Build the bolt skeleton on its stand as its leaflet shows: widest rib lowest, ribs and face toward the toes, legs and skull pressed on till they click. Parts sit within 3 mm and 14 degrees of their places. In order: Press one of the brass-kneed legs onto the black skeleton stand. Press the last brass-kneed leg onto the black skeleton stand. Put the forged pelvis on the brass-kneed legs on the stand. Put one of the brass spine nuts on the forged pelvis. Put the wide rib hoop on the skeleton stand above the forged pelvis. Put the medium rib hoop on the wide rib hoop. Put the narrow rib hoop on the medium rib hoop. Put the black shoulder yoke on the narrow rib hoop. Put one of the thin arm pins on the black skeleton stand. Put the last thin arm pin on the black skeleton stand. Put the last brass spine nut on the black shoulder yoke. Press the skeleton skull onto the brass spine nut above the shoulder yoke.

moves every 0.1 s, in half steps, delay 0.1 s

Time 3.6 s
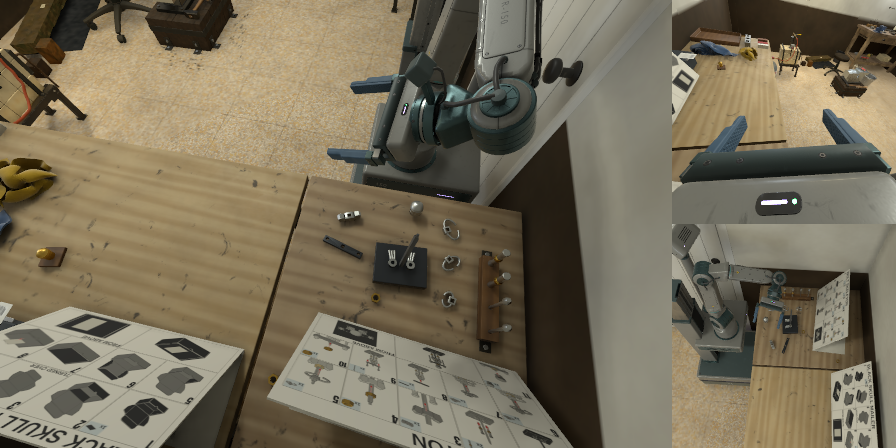C565 R498598342417541539531475592110e560564405

hold
R500496500
R500486500e500486500
R500470500e500468500
R500456500e500454500
R500446500e500452500
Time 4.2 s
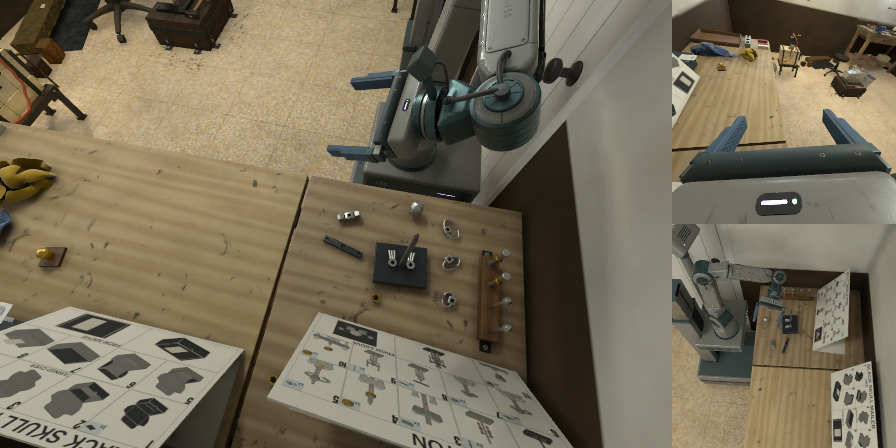C565 R498594342417541539531475592110e560559405

R500442500e502454501
R500448500e500456500
R500454500e500456500
R498458499e500456500
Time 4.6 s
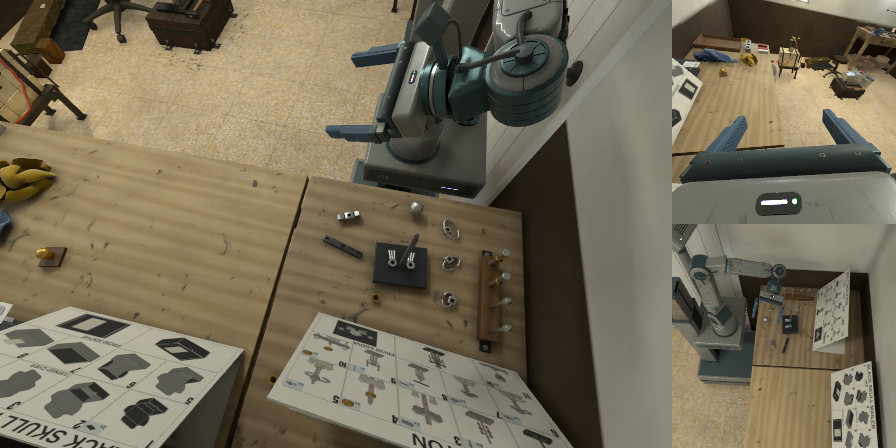C565 R498583342417541539531475592110e560550405

R499458502e500456500
R499456502e500456500
R500454500e500456500
R500458500e500456500
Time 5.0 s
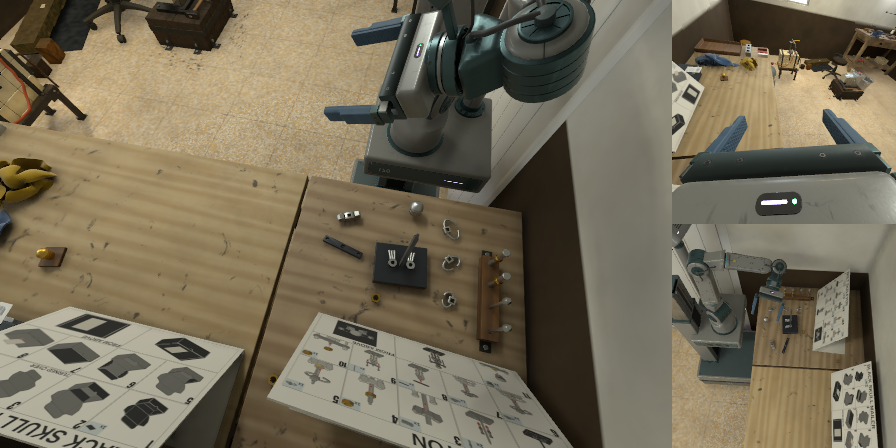C565 R498574342417541539531475592110e560541405

R500458500e500456500
R500462500e498456499
R500472500e498460499
hold
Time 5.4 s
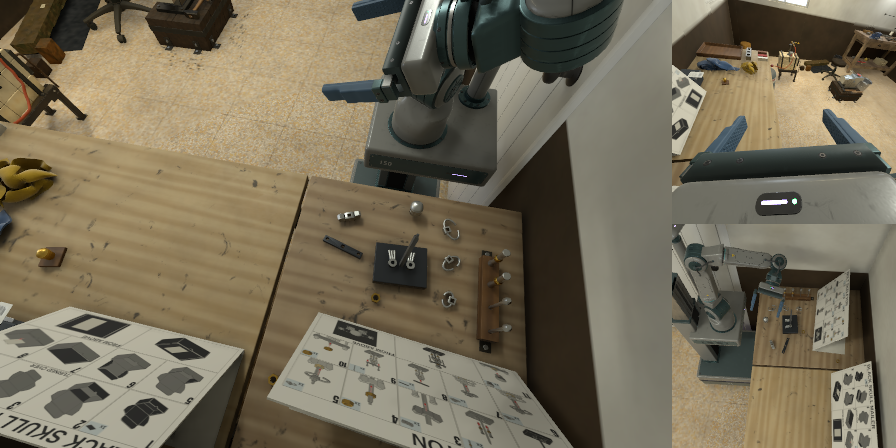C565 R498566342417541539531475592110e560533405

hold
hold
hold
hold
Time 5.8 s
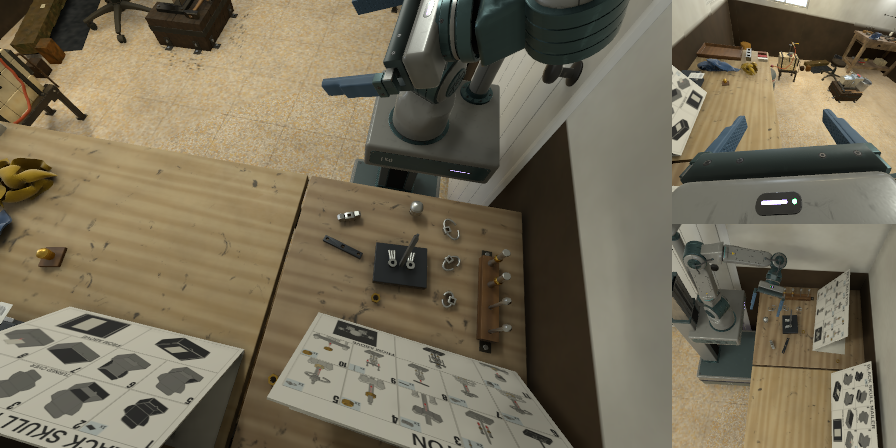C565 R498566342417541539531475592110e560532405

B498500500
B489500500
B475500501
B464500501
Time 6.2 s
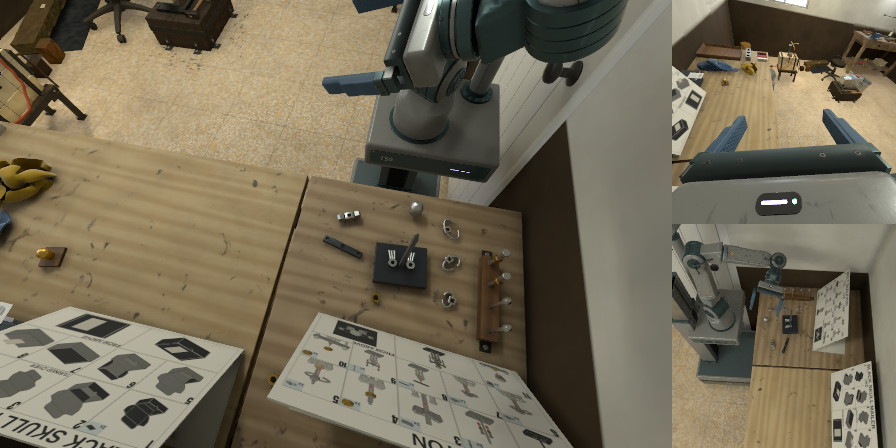C565 R499566345417541539531475592110e561532409

B465500501
B478500501
hold
hold
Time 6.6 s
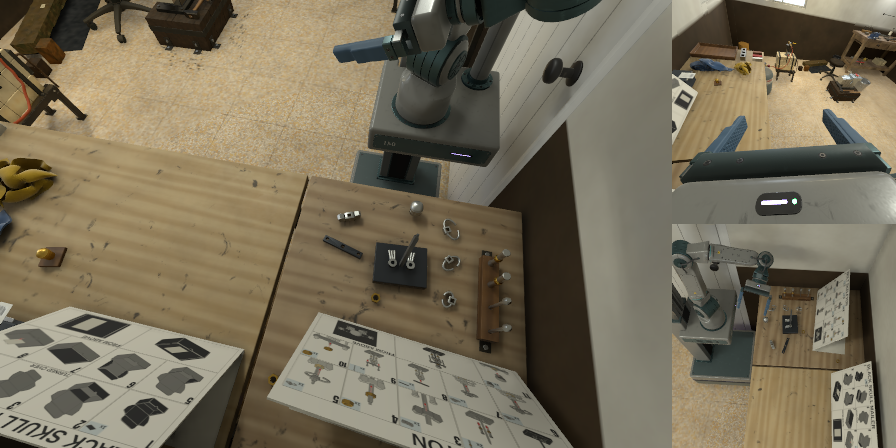C565 R501566356417541539531475592110e563532419

hold
hold
hold
hold
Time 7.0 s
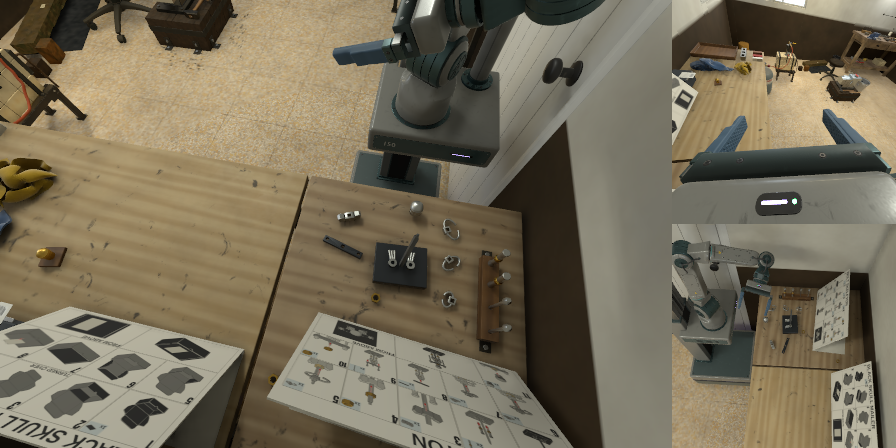C565 R501566355417541539531475592110e563532419

R517516489491506496500
R534532477480514494496
R547544464474520492500
R552550460471522490500
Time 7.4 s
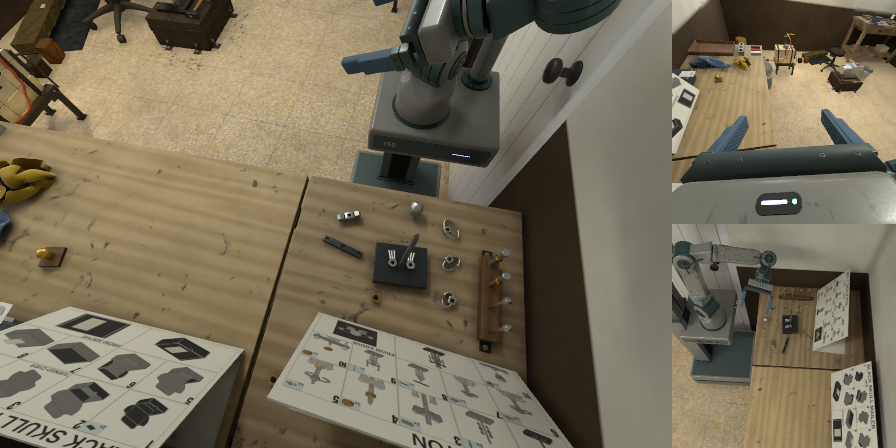C565 R507571351422547540537484591106e559532415

R555552460469522489500
R558552459469524489496
R556552458469524489500
R556554458467524488497
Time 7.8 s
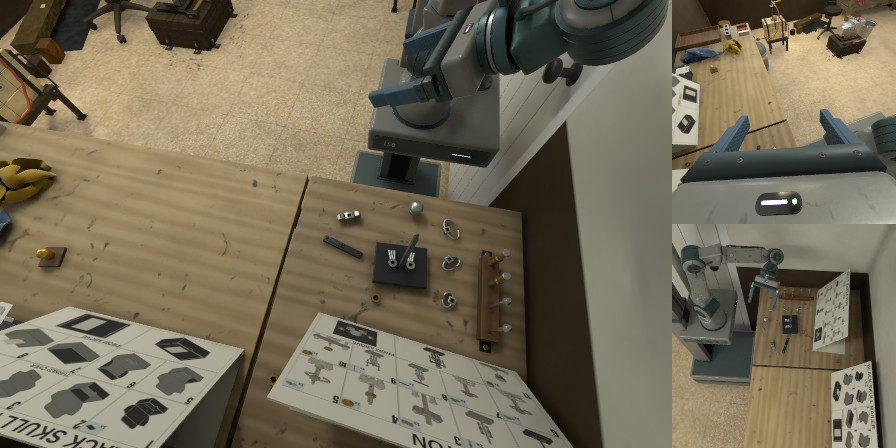C565 R518581343432561540551501586102e553532406

R555552460467524488500
R555552460470524488500
R553550458470524488500
R553550458469524485496
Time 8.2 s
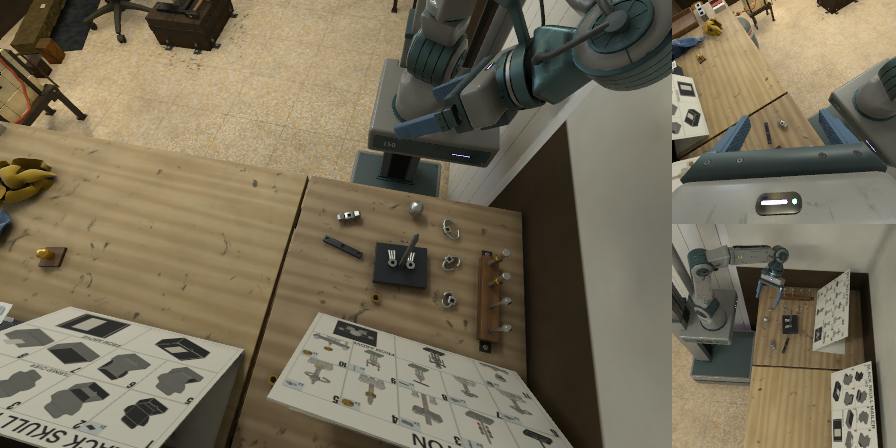C565 R529592334443574535565514575099e549533399

R553550458469524485500
R553550458471524486497
R551548459471526486500
R550546461470526483500
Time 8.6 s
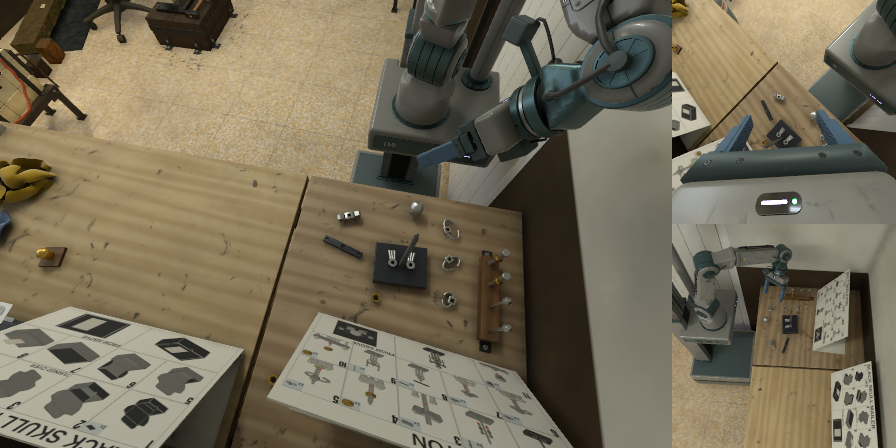C565 R539602326456586527578521559092e547535394

R548546462470524483500
R548546462473524482495
R548544462473526482500
R546542463473526480497
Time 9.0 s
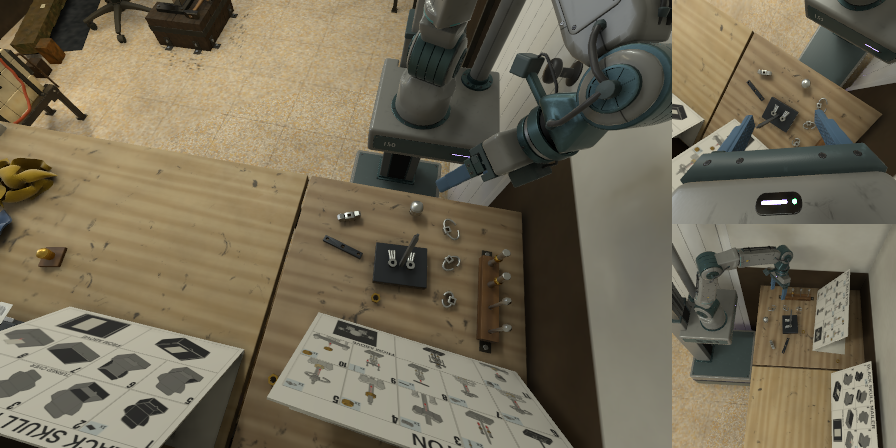C565 R549611318470594516589521540087e547535392

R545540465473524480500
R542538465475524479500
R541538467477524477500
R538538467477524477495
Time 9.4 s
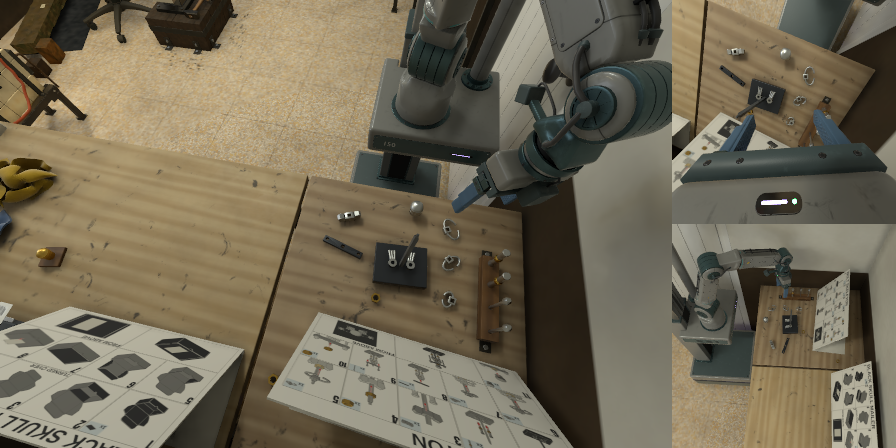C565 R558619311486599503597513521084e546536391

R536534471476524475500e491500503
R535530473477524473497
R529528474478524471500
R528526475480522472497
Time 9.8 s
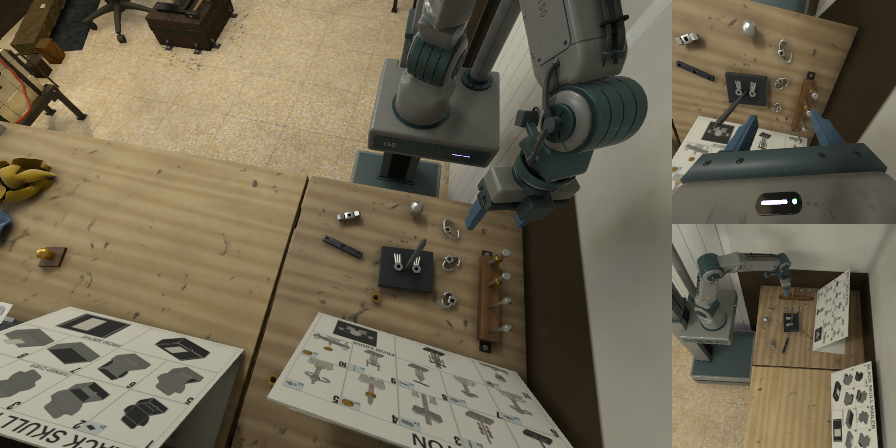C565 R564626305503599488600498503076e545536392

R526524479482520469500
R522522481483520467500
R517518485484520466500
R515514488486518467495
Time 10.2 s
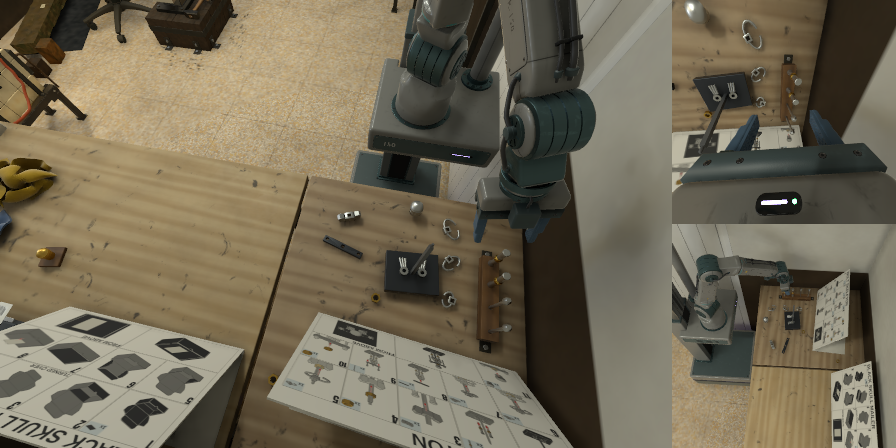C565 R569631301521594475597476491073e543535393

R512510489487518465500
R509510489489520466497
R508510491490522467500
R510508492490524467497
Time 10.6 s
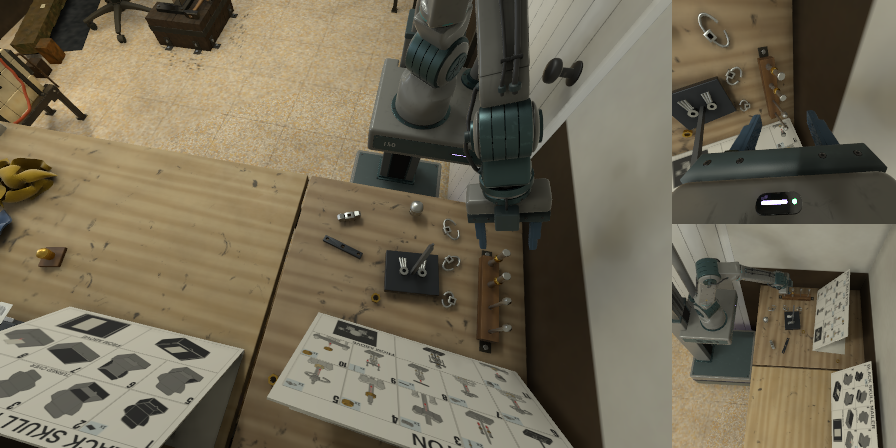C565 R571633299538585463586454481065e538536394

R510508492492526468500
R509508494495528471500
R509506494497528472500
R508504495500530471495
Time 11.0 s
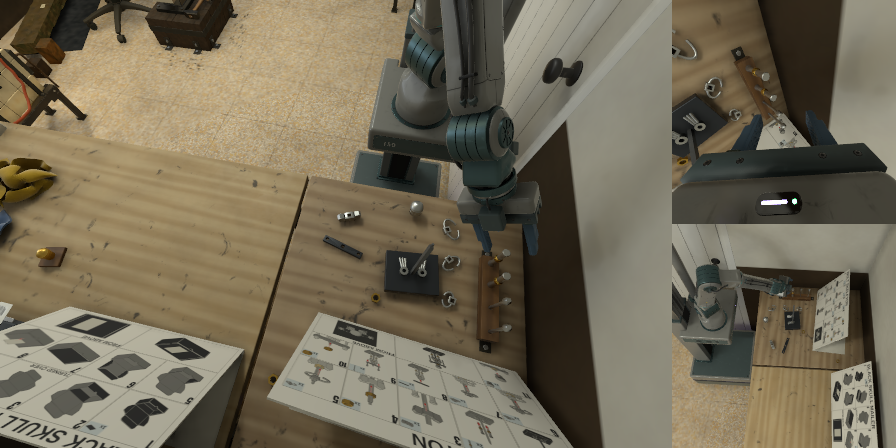C565 R573635298546575452570436468062e530538394

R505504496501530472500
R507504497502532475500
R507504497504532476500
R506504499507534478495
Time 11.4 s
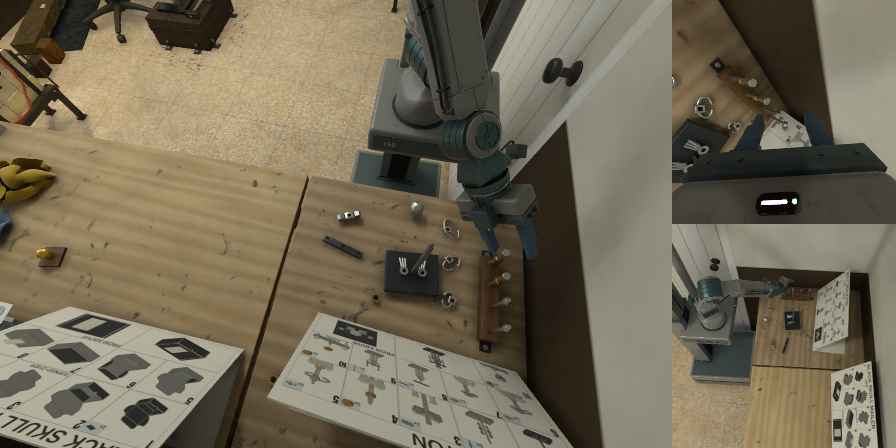C565 R575636297547567442549426454057e517543394

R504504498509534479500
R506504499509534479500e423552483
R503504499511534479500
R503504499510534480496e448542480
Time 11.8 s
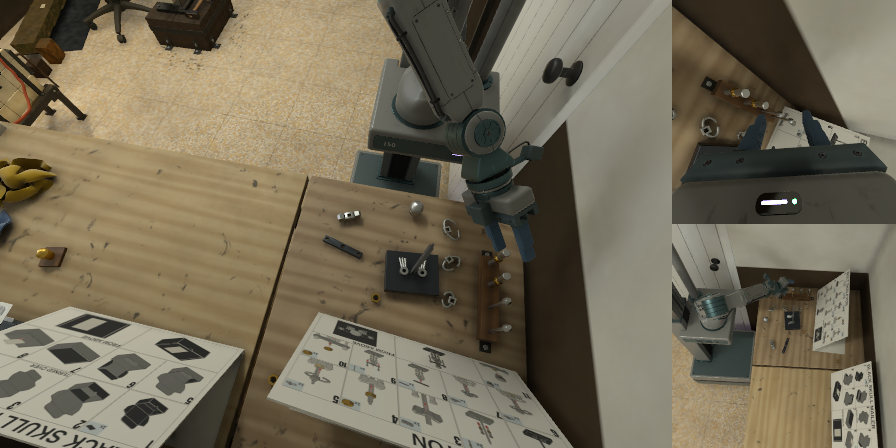C565 R575636297542564436525424440052e503551391

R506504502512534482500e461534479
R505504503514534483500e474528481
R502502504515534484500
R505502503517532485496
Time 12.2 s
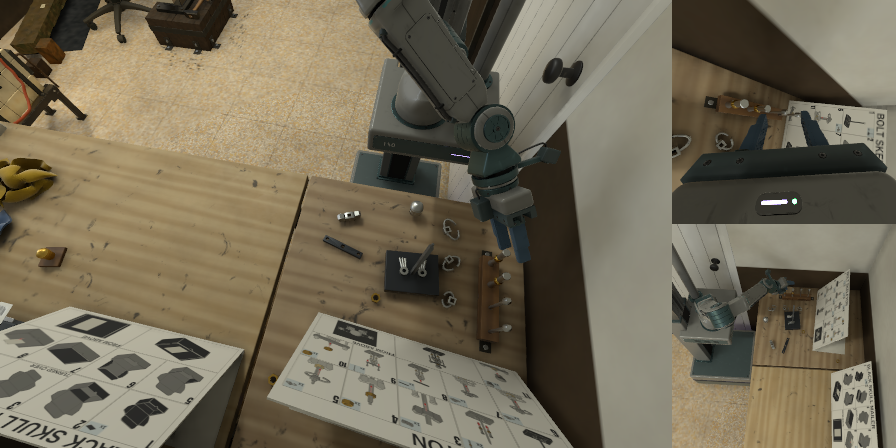C565 R576637297534565432501428431048e497557387

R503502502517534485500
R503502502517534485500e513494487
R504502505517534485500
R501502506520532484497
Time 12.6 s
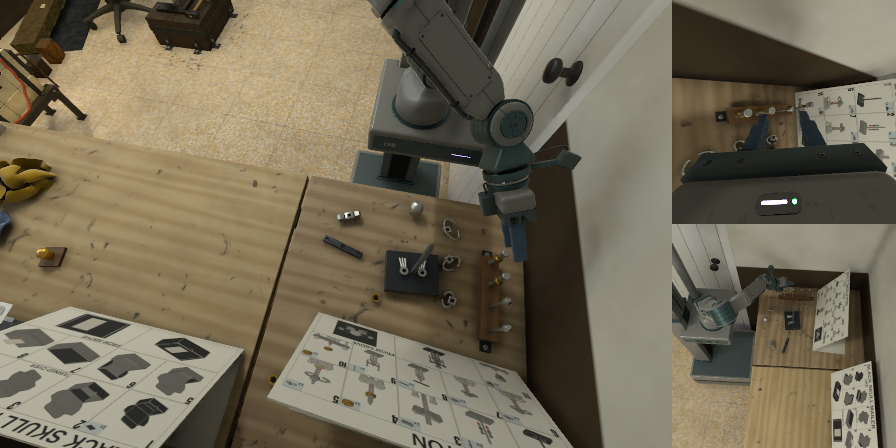C565 R577637298526570433476438426044e500556385

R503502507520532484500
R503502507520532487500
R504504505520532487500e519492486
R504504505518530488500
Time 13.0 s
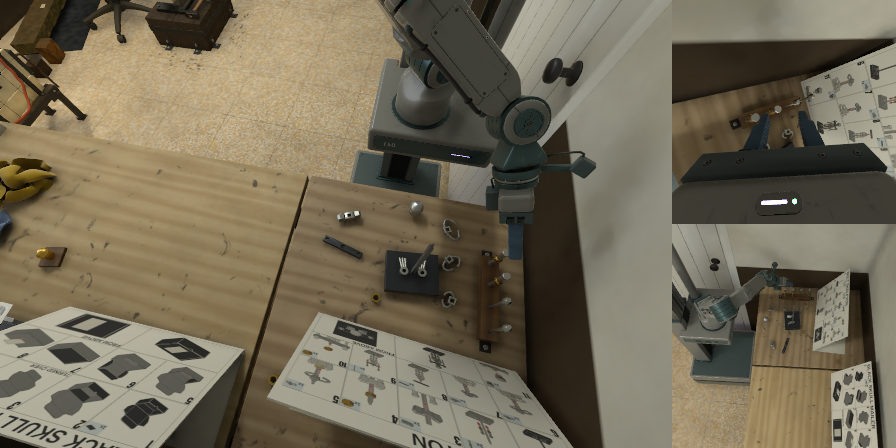C565 R577638299519576438454452426041e505553384

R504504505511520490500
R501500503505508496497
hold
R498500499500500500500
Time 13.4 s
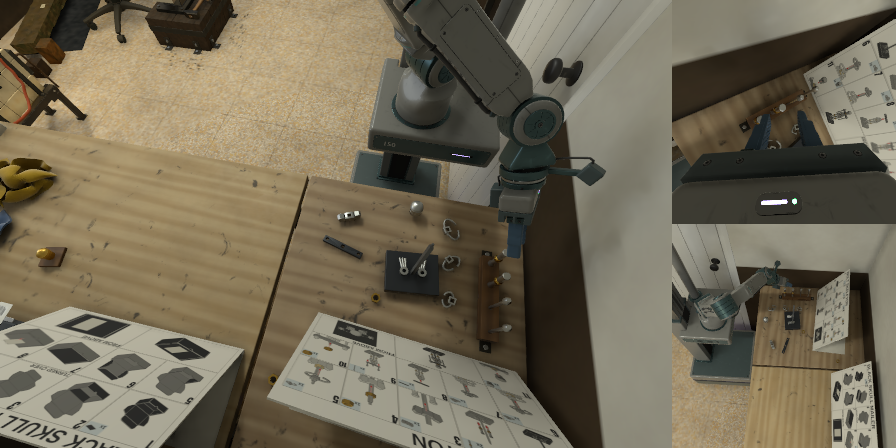C565 R578638300517579441445458428038e505553383

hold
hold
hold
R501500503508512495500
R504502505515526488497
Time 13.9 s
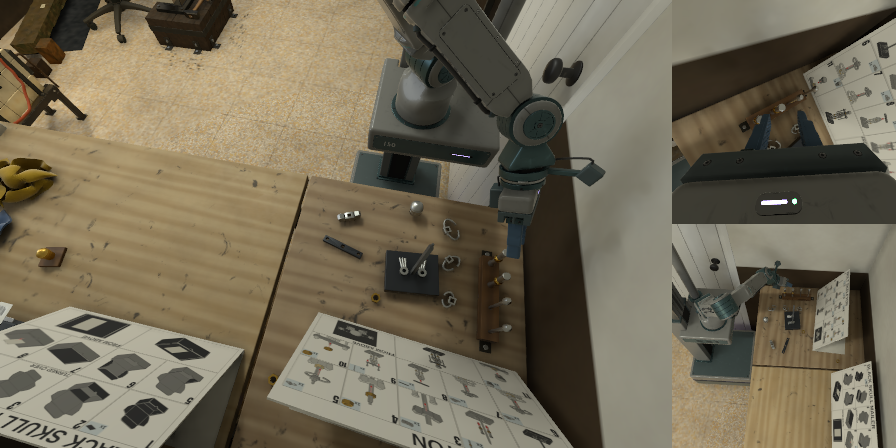C565 R578638300517579441445458428038e506553382

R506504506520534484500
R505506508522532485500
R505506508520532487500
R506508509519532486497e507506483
